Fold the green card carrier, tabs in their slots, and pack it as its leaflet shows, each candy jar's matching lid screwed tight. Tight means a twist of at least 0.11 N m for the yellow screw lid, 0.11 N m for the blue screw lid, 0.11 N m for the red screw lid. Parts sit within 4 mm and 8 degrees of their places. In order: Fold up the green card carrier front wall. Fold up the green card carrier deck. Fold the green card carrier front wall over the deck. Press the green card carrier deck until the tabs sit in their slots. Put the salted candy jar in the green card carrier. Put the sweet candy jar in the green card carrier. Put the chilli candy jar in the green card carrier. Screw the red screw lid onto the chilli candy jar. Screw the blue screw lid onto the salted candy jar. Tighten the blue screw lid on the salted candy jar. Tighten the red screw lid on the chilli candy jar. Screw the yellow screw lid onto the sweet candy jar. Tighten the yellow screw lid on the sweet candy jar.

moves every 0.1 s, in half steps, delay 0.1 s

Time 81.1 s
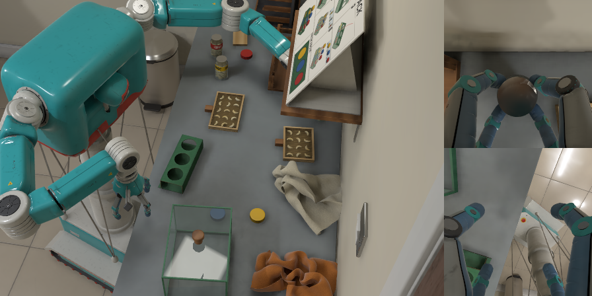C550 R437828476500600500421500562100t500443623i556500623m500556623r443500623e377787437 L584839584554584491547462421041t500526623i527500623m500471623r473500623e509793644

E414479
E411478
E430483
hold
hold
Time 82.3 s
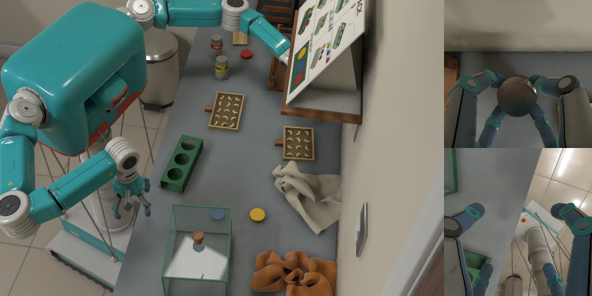C550 R437829476500600500421500562100t500443623i556500623m500556623r443500623e377787437 L583839584553584491547462421041t500526623i527500623m500471623r473500623e509792645

L435470512
L413478513
L401480508500506500500e487478554
L396478495500514500500
L396472472500528500500
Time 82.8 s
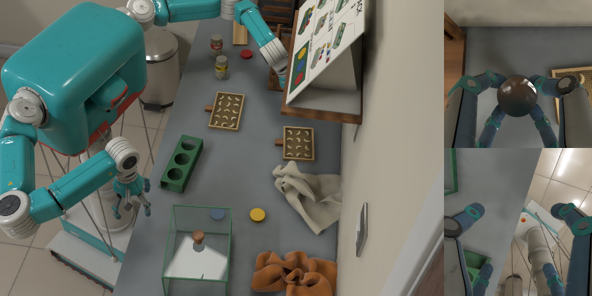C550 R437828476500600500421500562100t500443623i556500623m500556623r443500623e377787437 L563833586554584489544461419041t500526623i527500623m500471623r473500623e506787659

L398470450500542500500
L401466437500550500500
L404466433500552500500
L404470433500552500500
L402472434498554501500
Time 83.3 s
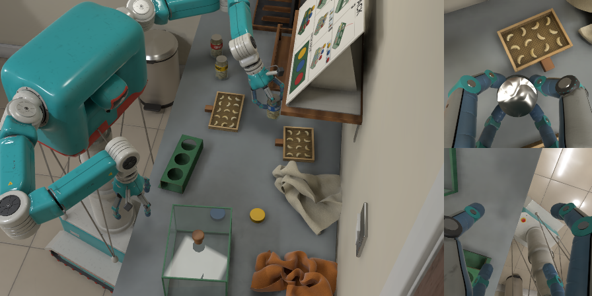C550 R437828476500600500421500562100t500443623i556500623m500556623r443500623e377787437 L536826571545584469509462408041t500526623i527500623m500471623r473500623e506785659

L402476434499554503500
L400480435500554500500e510494462
L400488435500554500500
L400492438500552500500
L398496439500552500500
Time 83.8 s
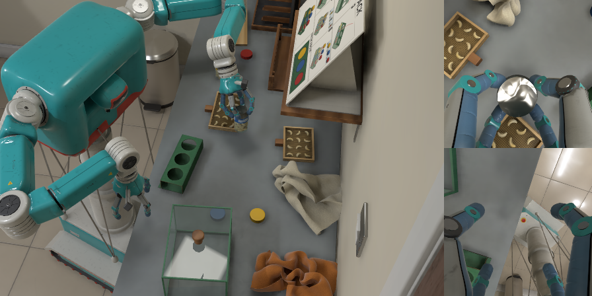C550 R437828476500600500421500562100t500443623i556500623m500556623r443500623e377787437 L506822551522584450459462417041t500526623i527500623m500471623r473500623e509785648

L397496437498552501500
L397498437498552501500
L401498439500552500500
L411500445500544500500
L422504452500534500500
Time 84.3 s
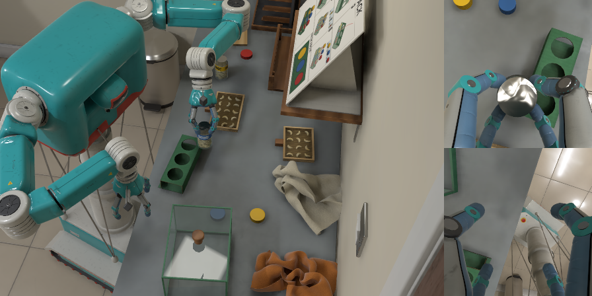C550 R437828476500600500421500562100t500443623i556500623m500556623r443500623e377787437 L481822536499584446428462442041t500526623i527500623m500471623r473500623e510788628

L438504464500522500500
L456504475500514500500
L477502488
hold
hold
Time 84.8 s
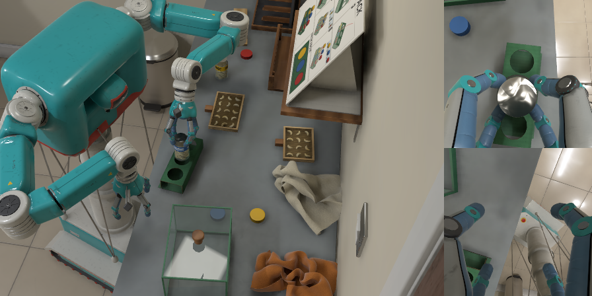C550 R437828476500600500421500562100t500443623i556500623m500556623r443500623e377787437 L469824529491584447420462453041t500526623i527500623m500471623r473500623e508789619

L499510503e501502506
L499522503
L499522503
L499516503
L498512501
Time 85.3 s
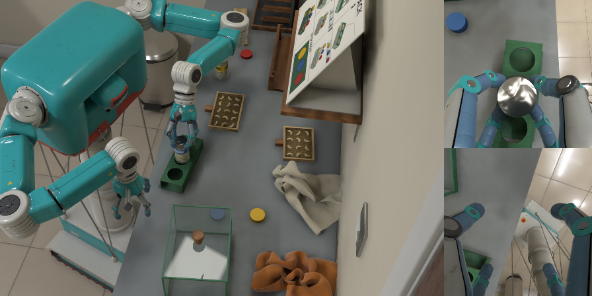C550 R437828476500600500421500562100t500443623i556500623m500556623r443500623e377787437 L469828529491584447420462453041t500526623i527500623m500471623r473500623e508791620

L498510501
L500506500
hold
L498498501
hold
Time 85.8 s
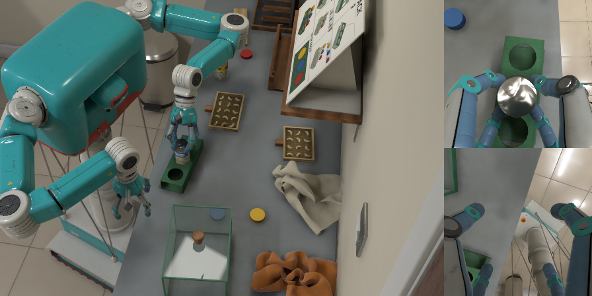C550 R437828476500600500421500562100t500443623i556500623m500556623r443500623e377787437 L470831529491584447420462453041t500526623i527500623m500471623r473500623e508792620

L498500501
L498512501
L498526501
L498530501
L498526501
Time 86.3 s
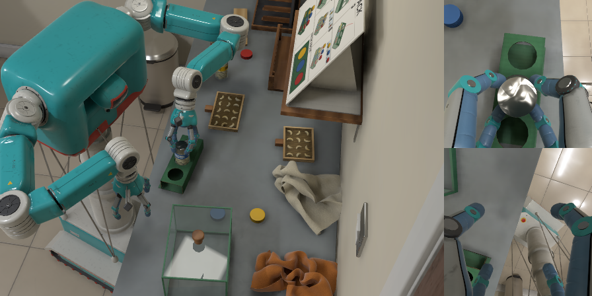C550 R437828476500600500421500562100t500443623i556500623m500556623r443500623e377787437 L469835529491584447420462453041t500526623i527500623m500471623r473500623e508796621

L498520501m501515495
L498514501
hold
hold
Lt500492498i490500497m501511497r509500497
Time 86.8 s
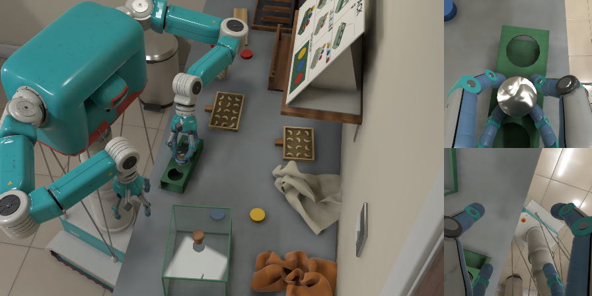C550 R437828476500600500421500562100t500443623i556500623m500556623r443500623e377787437 L469839529491584446420462453041t500526623i528500623m500471623r473500623e508798621

Lt500497499i497500499m500504499r503500499
Lt500501500i501500500m500499500r499500500
Lt500502500i502500500m500498500r498500500
Lt500503500i503500500m500497500r497500500
Lt500504500i504500500m500496500r496500500
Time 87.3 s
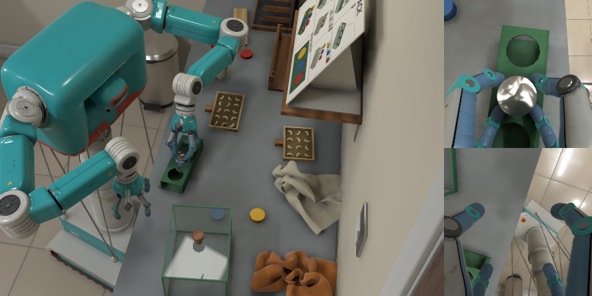C550 R437828476500600500421500562100t500443623i556500623m500556623r443500623e377787437 L469839529491584447420462453046t500529624i530500623m500469623r471500623e508798621

Lt500513499i513500500m500489500r488500500
Lt500517499i516500500m500485500r484500500
Lt500513500i512500500m500485500
Lm500486500r488500500
Lm500487500r489500500
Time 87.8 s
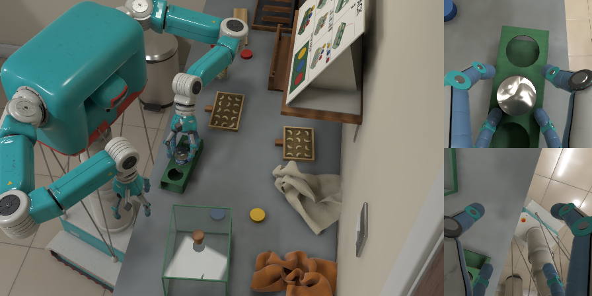C550 R437828476500600500421500562100t500443623i556500623m500556623r443500623e377787437 L469838529491584446420462453074t500546623i545500623m500459623r459500622e508798621

L501504502m500487500r489500501
Li501500500m500487500r489500501
Lr488500501
L499502503m500487500r488500500
L499484503r487500500
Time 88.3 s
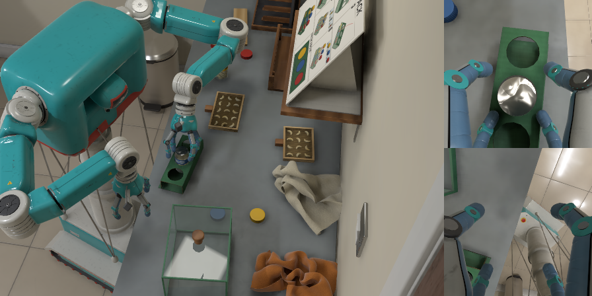C550 R437828476500600500421500562100t500443623i556500623m500556623r443500623e377787437 L469838529491584446420462453078t500547623i546500623m500456623r457500623e508797621

L500462504m500488500r488500500
L502446511m500497500r499500500
L504446523503500501500m500506500r506500500
L515466558509500499500m500508500r507500500
L525484592515500498500m500507500r505500500
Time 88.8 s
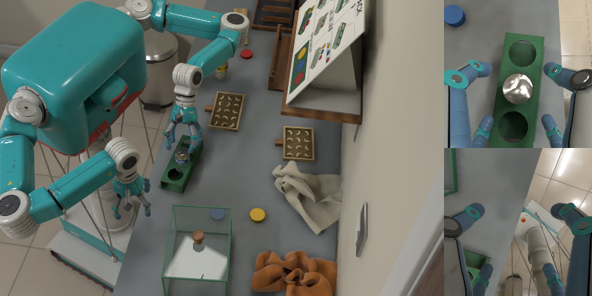C550 R437828476500600500421500562100t500443623i556500623m500556623r443500623e377787437 L470828532491585448420463452085t500547623i546500623m500448623r449500623e509790625

L530494612518498499500
L530496617518498499500
L530496617518498499500e488466608
L532496616520498498500
L530496617520498498500
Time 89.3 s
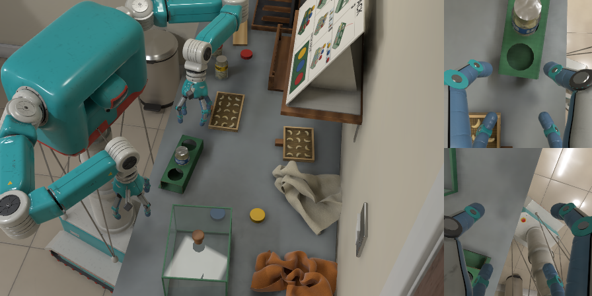C550 R437828476500600500421500562100t500443623i556500623m500556623r443500623e377787437 L479827563493592462421472446081t500547623i546500623m500453623r453500623e508782653

L530498617520498498500
L531498618520498498500
L532496616520498498500
L532496616519498496500
L531496614517498497500
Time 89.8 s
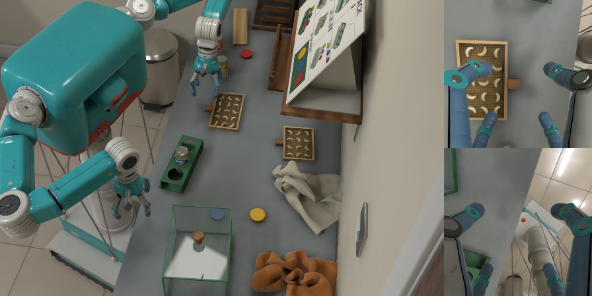C550 R437828476500600500421500562100t500443623i556500623m500556623r443500623e377787437 L488827595496598479422484440081t500547623i546500623m500453623r453500623e493773681

L531496614518496499500
L531496614520496498500
L529498610519498496500
L526498602517498497500
L520498579513498499500
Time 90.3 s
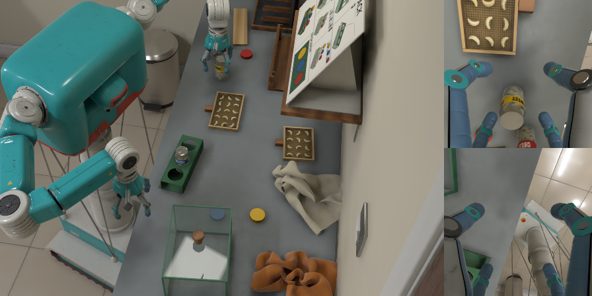C550 R437828476500600500421500562100t500443623i556500623m500556623r443500623e377787437 L497827625499600495423496436080t500547623i546500623m500453623r453500623e472760696

L514496552509498499500
L508498526
L503498510
hold
hold
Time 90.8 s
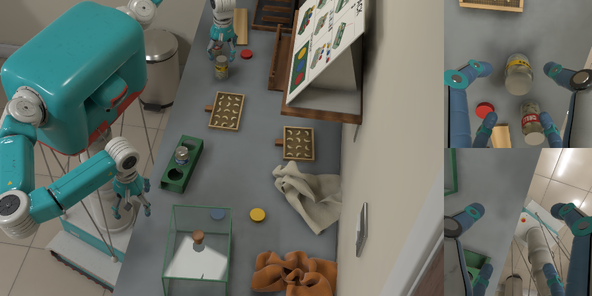C550 R437828476500600500421500562100t500443623i556500623m500556623r443500623e377787437 L500827635500600500424500435080t500547623i546500623m500453623r453500623e468758698

hold
hold
hold
L499498498
hold
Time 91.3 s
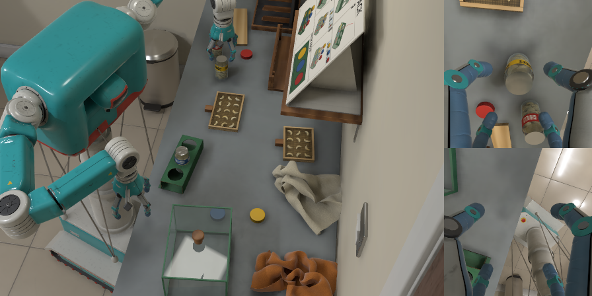C550 R437828476500600500421500562100t500443623i556500623m500556623r443500623e377787437 L499827635500600500424500435080t500547623i546500623m500453623r453500623e468758698

hold
hold
L498516501t500493500i492500500m500509500r509500500
L498534501t500489500i488500500m500512500r512500500
L497538499t500489500m500511500r511500500
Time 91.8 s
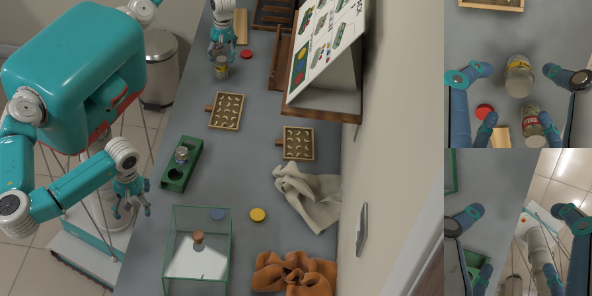C550 R437828476500600500421500562100t500443623i556500623m500556623r443500623e377787437 L499832635500600500424500435064t500539624i539500623m500461623r461500623e469759698

L497532499t500496499i494500499m500506499r506500499
L497518499t500498500i497500500m500502500r503500500
L498506501t500496499i496500499m500504499r504500499
L498498501t500492498i491500498m500509498r509500498
Lt500499500i501500500m500500501r500500501
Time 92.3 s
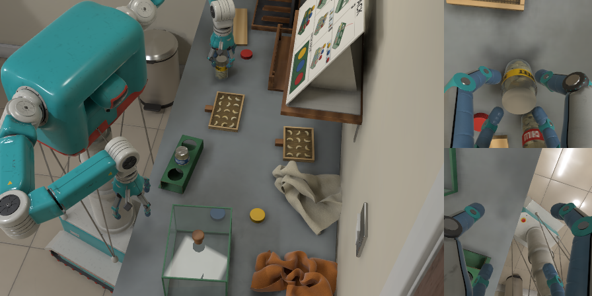C550 R437828476500600500421500562100t500443623i556500623m500556623r443500623e377787437 L499836635500600500424500435051t500532622i532500622m500468622r468500622e471760697

Lt500503501i503500501r497500501
Lm500496501
Lt500496500i496500500m500505500r505500500
Lt500495500i496500500m500505500r505500500
Lt500495500i495500500m500505500r505500500
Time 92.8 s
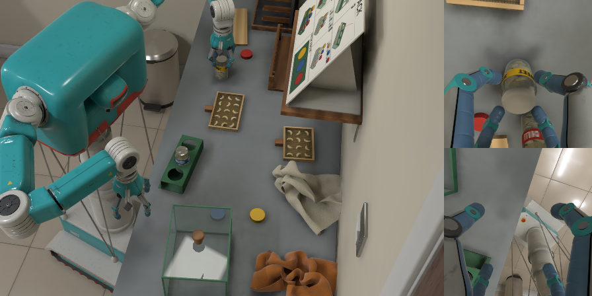C550 R437828476500600500421500562100t500443623i556500623m500556623r443500623e377787437 L499836635500600500424500435048t500531623i531500623m500469623r469500623e471760697

Lt500495500i496500500m500505500r505500500
Lt500495500i496500500m500505500r505500500
Lt500495500i496500500m500505500r505500500
Lt500495500i496500500m500505500r505500500
Lt500495500i496500500m500505500r505500500
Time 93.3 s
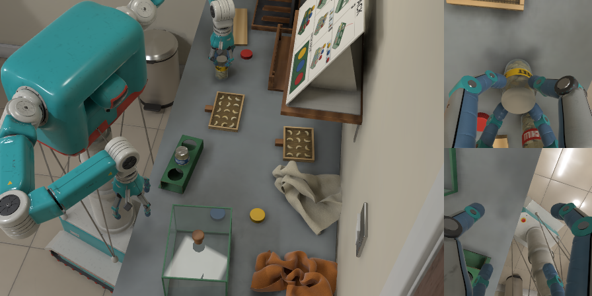C550 R437828476500600500421500562100t500443623i556500623m500556623r443500623e377787437 L499836635500600500424500435036t500524623i526500623m500475623r475500623e471760697

Lt500501500i496500500m500501500r499500500
Lt500501499i496500500r499500499
Lt500494498i495500498m500508497r508500497
Lt500487495i486500494m500517493r518500493
Lt500485494i483500492m500520491r520500492
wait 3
L497476495500498500500
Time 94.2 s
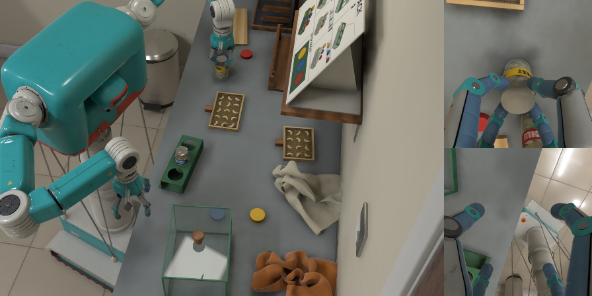C550 R437828476500600500421500562100t500443623i556500623m500556623r443500623e377787437 L499836635500600500424500435032t500523623i523500623m500477623r477500623e471760697

L494454485500492500500
L488444459500480500500
L482442432500468500500t500486494i483500492m500520491r519500492
L477440416502460499500t500484493i480500490m501522489r522500490e575530454
L473440409502456499500t500482492i478500489m501525487r524500488e586528437
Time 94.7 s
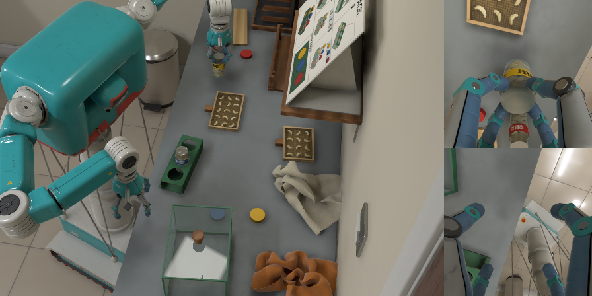C550 R437828476500600500421500562100t500443623i556500623m500556623r443500623e377787437 L496822621500600500440500420032t500522623i522500622m500477623r477500623e480764692

L472448403500456500500t500482491i477500488r525500487
L472462399500454500500m501526487
L470476395500454500500m501526487
L468488392500454500500
L469496393500456500500
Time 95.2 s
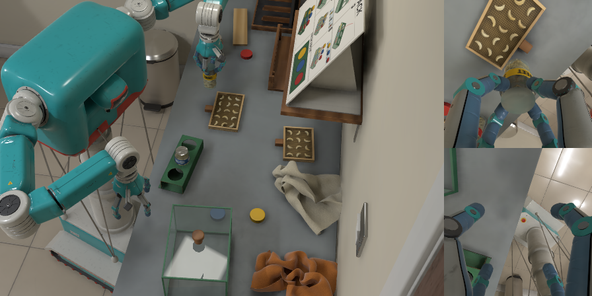C550 R437828476500600500421500562100t500443623i556500623m500556623r443500623e377787437 L488814594500600500477500403032t500522623i522500622m500477623r477500623e503770664

L470498391500456500500e539498376
L470500391499454498500
L468502392499454498500
L469508393498456501500
L469516393498456501500i478499489m501525487
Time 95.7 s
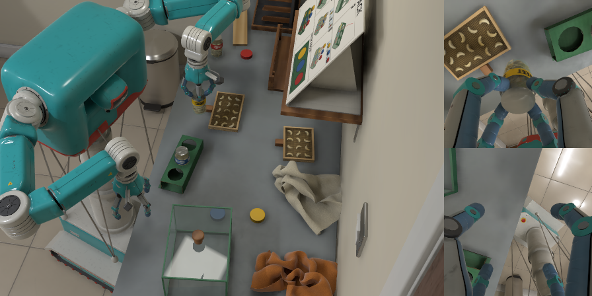C550 R437828476500600500421500562100t500443623i556500623m500556623r443500623e377787437 L479816561499600500522500402032t500522623i522500622m500477623r477500623e508769630

L471518401499458498500i478499489m501525487r525499488
L474516414499464498500i478499489m501525487r525499488
L479514436500472500500i478499489m501525487r525499488
L487508457498480501500i478499489m501525487r525499487
L493502479497490499500i478499489m502525487r525499487
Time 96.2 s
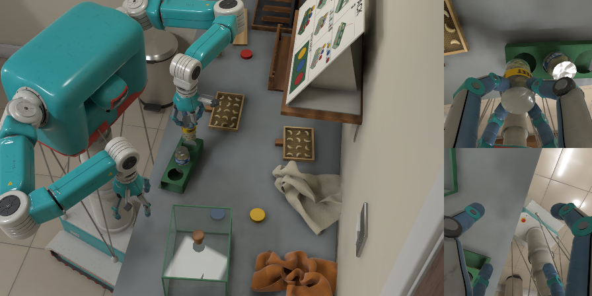C550 R437828476500600500421500562100t500443623i556500623m500556623r443500623e377787437 L474820543500600500547500412032t500522623i522500622m500477623r477500623e505771608

Li478499489m502525487r525499487
Li478499489m502525487r525499487
Li478499489m502525487r525499487
Li478499489m502525487r525499487
Li478499489m502525487r525499487
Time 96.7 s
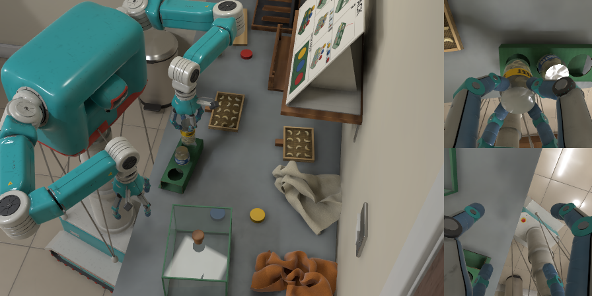C550 R437828476500600500421500562100t500443623i556500623m500556623r443500623e377787437 L474820542500600499548499412032t500522623i522500622m500477623r477500623e504771608

Li478499489m502525487r525499487
Li478499489m502525487r525499487
Li478499489m502525487r525499487
Li478499489m502525487r525499487
Li478499489m502525487r525499487
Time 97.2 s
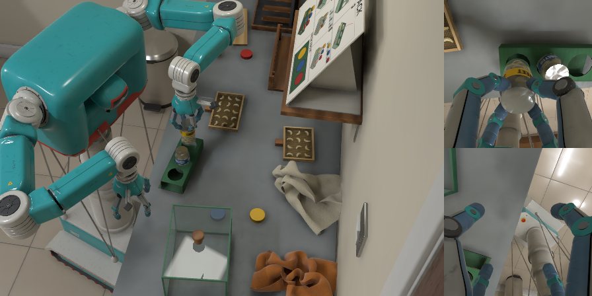C550 R437828476500600500421500562100t500443623i556500623m500556623r443500623e377787437 L474820542500600499548499412032t500522623i522500622m500477623r477500623e504771608

Li478499489m502525487r525499487
L500504500501500502500i478498489m502525487r525498487
L503516501i478498489m502525487r525498487
L504520500499500503500i478498489m503525487r525498487
L502518499i478498489m503525487r525498487
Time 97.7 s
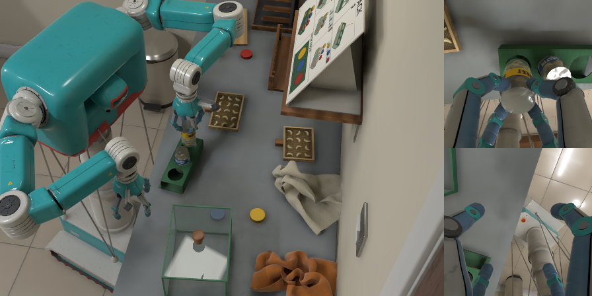C550 R437828476500600500421500562100t500443623i556500623m500556623r443500623e377787437 L475823542499600499548500412032t500522623i522500622m500477623r477500623e505773608

L500514500i478498489m503525487r525498487
L498512501i478498489m503525487r525498487
L498514501i478498489m503525487r525498487
L498516501i478498489m503525487r525498487
L498512501i478498489m503525487r525498487
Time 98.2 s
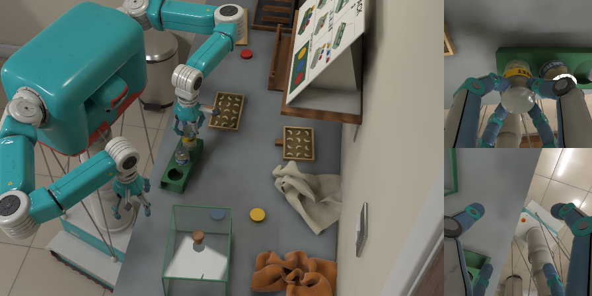C550 R437828476500600500421500562100t500443623i556500623m500556623r443500623e377787437 L475828542498600499548500412032t500522623i522500622m500477623r477500623e505776608

L498504501i478498490m503525487r525498487
Li478498490m503525487r525498487
Li478498490m503525487r525498487
Li478498489m503525487r525498487
L498504501i478498489m503525487r525498487
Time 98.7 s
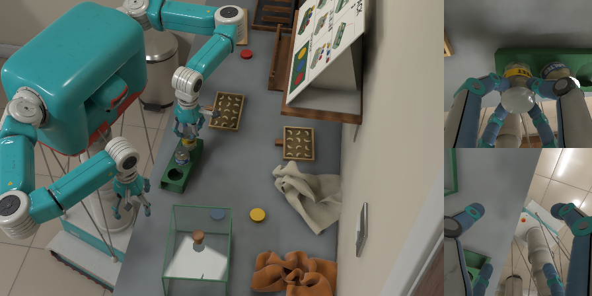C550 R437828476500600500421500562100t500443623i556500623m500556623r443500623e377787437 L475829542498600499548500412032t500522623i522500623m500477623r477500623e505776608

L498518501i478498489m503525487r525498487
L498524501i478498489m503525487r525498487
L498522501i478498489m503525487r525498487
L498514501i478498489m503525487r525498487
L498510501i478498489m503525487r525498487
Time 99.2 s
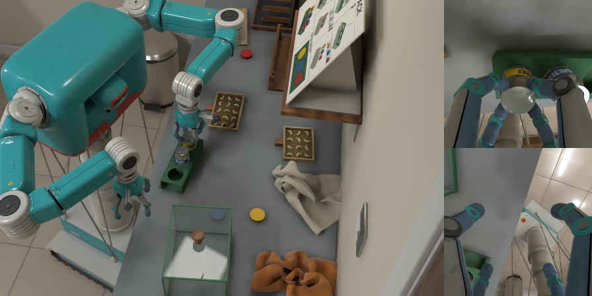C550 R437828476500600500421500562100t500443623i556500623m500556623r443500623e377787437 L475835542498600499548500412032t500522623i522500623m500477623r477500623e506779608

L498506501i478498489m503525487r525498487
L498502501i478498489m504525487r525498487
Li478498489m504525487r525498487
Li478498489m504525487r525498487
Li478498489m504525487r525498487
